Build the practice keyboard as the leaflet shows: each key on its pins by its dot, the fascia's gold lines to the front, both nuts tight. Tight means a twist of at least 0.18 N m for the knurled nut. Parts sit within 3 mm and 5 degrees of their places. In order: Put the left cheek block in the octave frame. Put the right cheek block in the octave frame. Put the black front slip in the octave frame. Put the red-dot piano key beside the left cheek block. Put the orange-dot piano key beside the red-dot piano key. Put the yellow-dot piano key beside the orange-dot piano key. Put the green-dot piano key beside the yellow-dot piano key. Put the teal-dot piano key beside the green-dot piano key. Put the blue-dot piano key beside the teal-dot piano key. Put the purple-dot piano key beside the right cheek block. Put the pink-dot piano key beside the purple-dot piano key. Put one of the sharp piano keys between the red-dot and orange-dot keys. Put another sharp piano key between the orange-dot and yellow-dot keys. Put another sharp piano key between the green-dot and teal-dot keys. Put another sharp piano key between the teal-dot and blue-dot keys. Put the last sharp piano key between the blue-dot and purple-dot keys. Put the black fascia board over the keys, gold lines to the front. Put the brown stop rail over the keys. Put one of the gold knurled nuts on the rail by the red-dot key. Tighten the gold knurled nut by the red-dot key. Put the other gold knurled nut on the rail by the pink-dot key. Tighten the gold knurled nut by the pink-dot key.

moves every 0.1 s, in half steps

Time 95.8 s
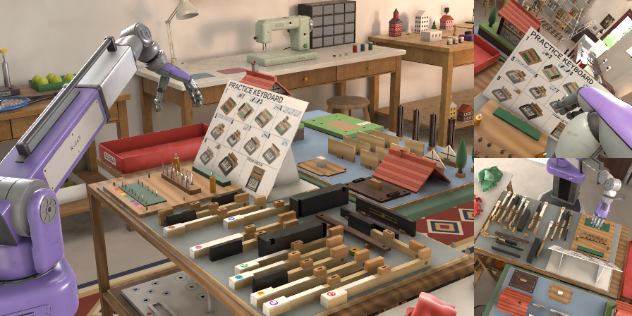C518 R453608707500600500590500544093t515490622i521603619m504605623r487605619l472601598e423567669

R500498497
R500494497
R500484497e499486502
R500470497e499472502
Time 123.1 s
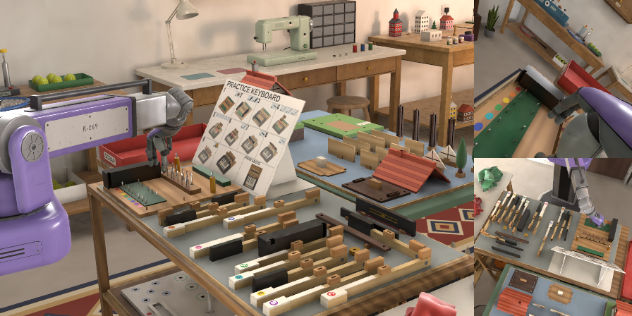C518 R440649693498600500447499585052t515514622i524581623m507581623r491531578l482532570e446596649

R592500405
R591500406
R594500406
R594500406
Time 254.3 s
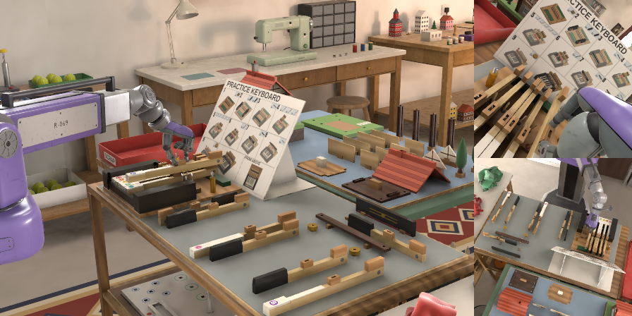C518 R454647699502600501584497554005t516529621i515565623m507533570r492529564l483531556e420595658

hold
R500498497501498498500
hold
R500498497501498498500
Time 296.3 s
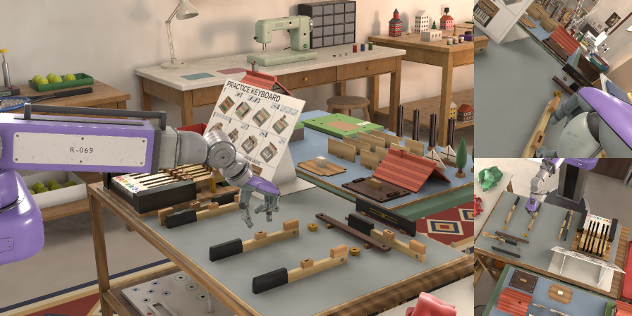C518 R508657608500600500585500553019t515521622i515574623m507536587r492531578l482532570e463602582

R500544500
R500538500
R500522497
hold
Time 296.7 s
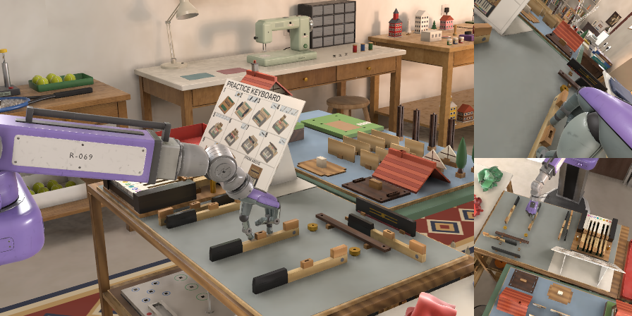C518 R508664608500600500585500553019t515521622i515574623m507536587r492531578l482532570e463608582

hold
R500498500t500501500i500498500
Rt500504500i500495500
Ri500495500
Rt500504500i500494500
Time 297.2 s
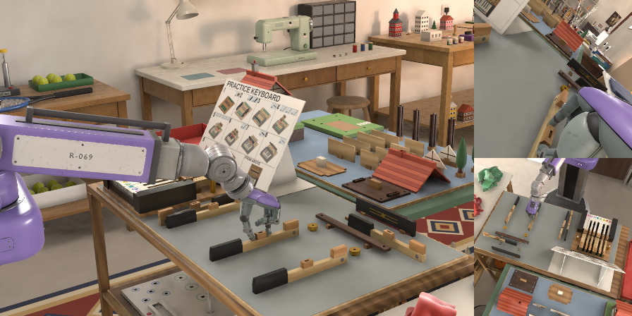C518 R508664608500600500585500553013t515524622i515569623m507536587r492531578l482532570e463608582

Rt500504500i501494499
Rt500504500i501494499
Rt500504500
Rt500501499i500501500
Rt500506498i500497500m500499498r500499498l501500499
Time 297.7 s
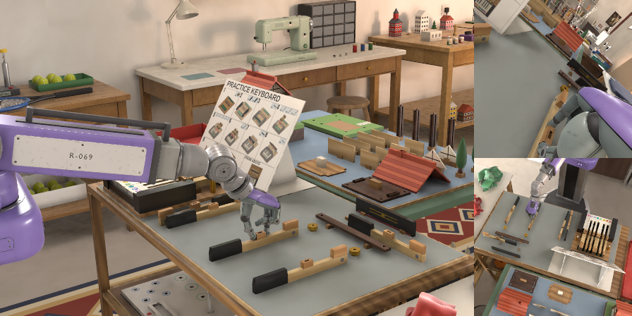C518 R508664608500600500585500553009t515527622i516565622m507536587r492531578l482532570e463608582

Rt501510497i501492499m500498496r500499496l501499496
Rt500511497i501489498m500498496l502499496
Rt501511497i502488497m500498496r500499496l502499496
R498496499t501512497i502487497m500498496r500499496l502500496
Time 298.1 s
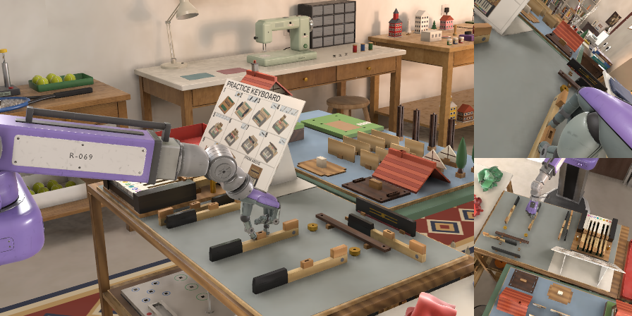C518 R508664608500600500585500553006t515528621i516564622m507534582r492530574l483531566e463608582

R498482499m500498496r500499496l501499496
R498466499i501488498m500499496r500499496l501499496
R498448499m500499496r500499496l500499496
R501438498m500499496r500499496
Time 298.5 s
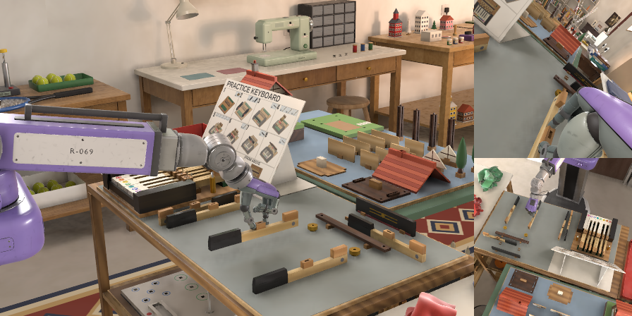C518 R508658608500600500585500553005t515528622i515564622m507532578r492529571l484530561e463603582

R501444498m500499496r500499496l500500498
R498458499t501513496m500499496r500499496l500501498
R498476499
Rm500500497r500500497
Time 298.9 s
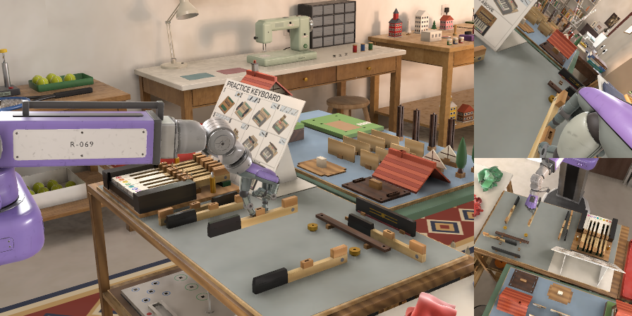C518 R508649608500600500585500553004t515528622i516564622m507531573r492528566l483531557e462596582

hold
hold
R495480506i502489498m500501498r500501498l501500500
R488464521
R473460550
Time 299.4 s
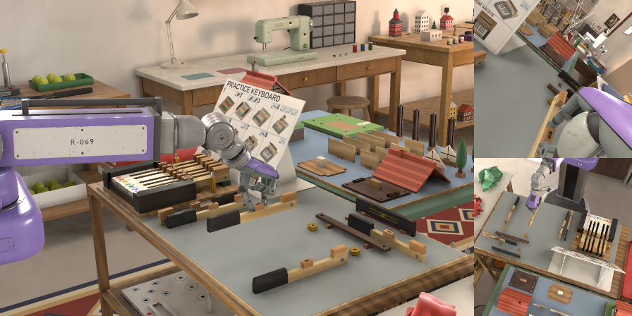C518 R507645610500600500585500553005t515528622i516564622m507532570r492528565l483531557e461593584

R459468577
R447478598
R439490608
R438496612
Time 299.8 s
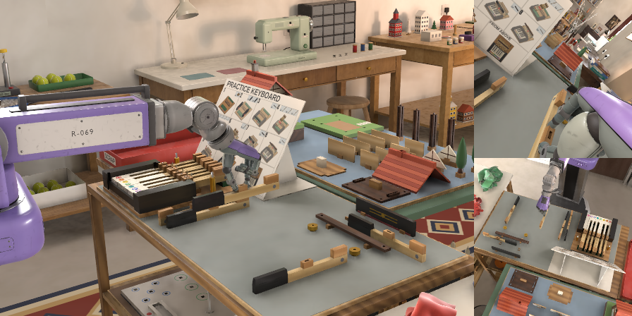C518 R496640630501600499585500553005t515528622i516564623m507532570r492529565l484531557e453589600

R440498610
R440498610
R440498610
R440498610t503513496r499500498
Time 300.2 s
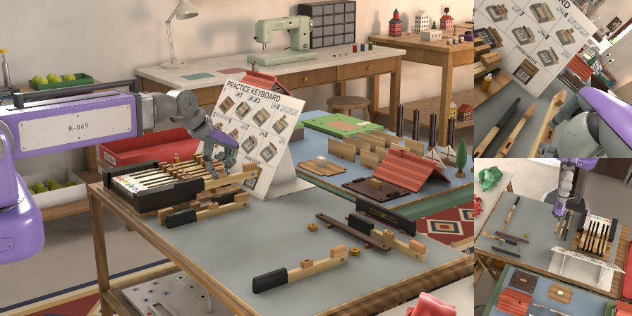C518 R483640654501600499585500553005t515528622i516564623m507532570r492529565l484531557e443589619

R440498610
R441498609
R441498612
R441498612500502500500
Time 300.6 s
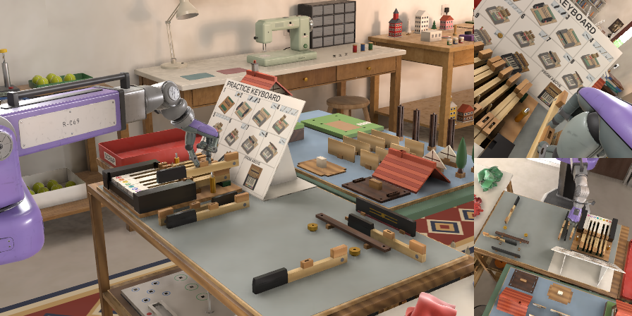C518 R470641679501600499585500553005t517528622i516564623m507532570r492528565l483531557e434589641

R440498610
R440498610
R442498607
R443498603
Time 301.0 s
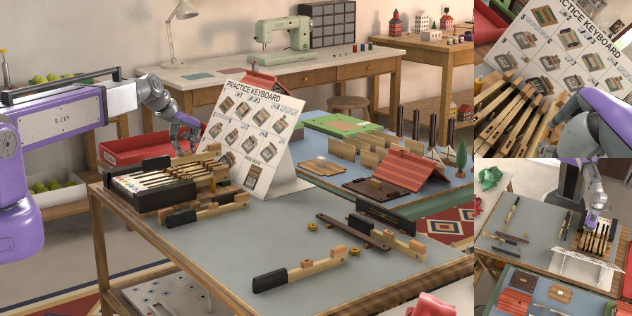C518 R457641703501600498585500552005t517528622i516564623m507532570r492528565l483531557e424589663

R444500601
R451506589
R458512574
R471522549
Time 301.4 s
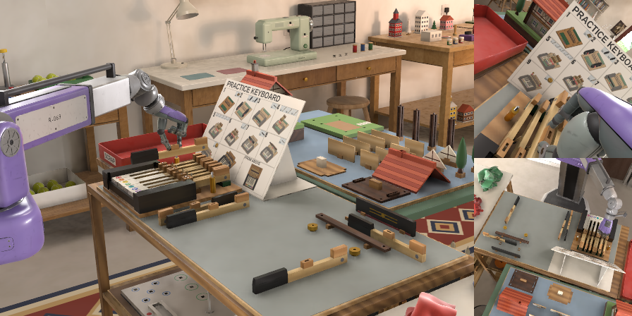C518 R447642723501600498585500552005t517528622i516564623m507532570r492528565l483531557e416591682

R487528523503500500500t500513496
R495518506
hold
R500498497
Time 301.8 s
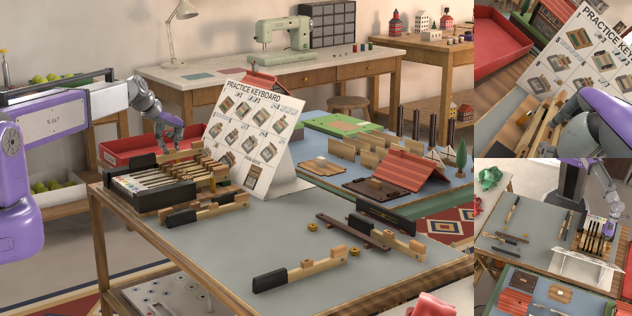C518 R445647726501600499585499552005t516528622i516564623m507532570r492528565l483531557e414595685

hold
hold
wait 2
R501496496
hold
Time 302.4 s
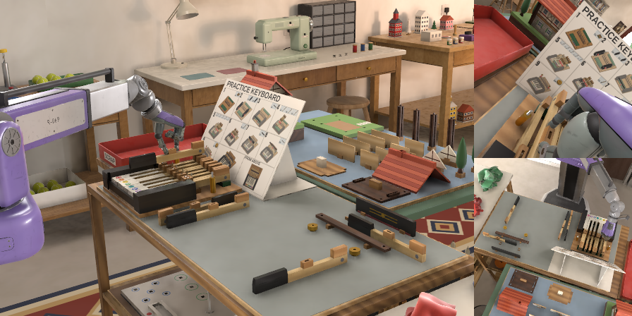C518 R445647726501600500585499552005t516528622i516564623m507532570r492528565l483531557e415595685

hold
hold
R500498497
R500500497498500499500
R500504497
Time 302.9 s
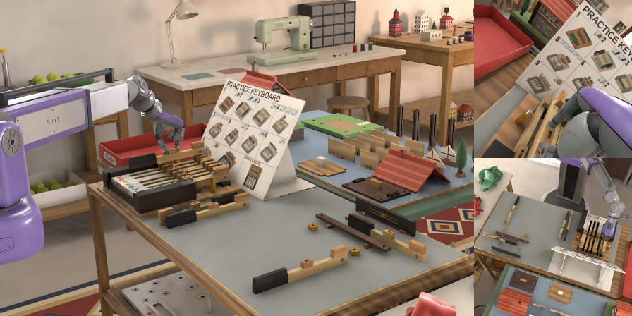C518 R445647726501600499585499552005t516528622i516564623m507532570r492528565l483531557e415595685

R500506497
R500508497
R500508497
R500508497
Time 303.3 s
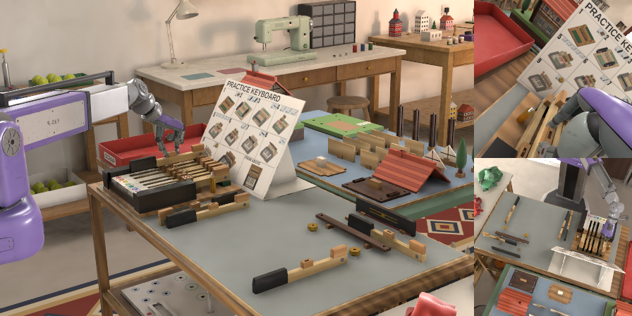C518 R445649726501600499585499552005t516528622i516564623m507532570r492528565l483531557e414597685

R500508497
R498510499
R498510499
R500508497
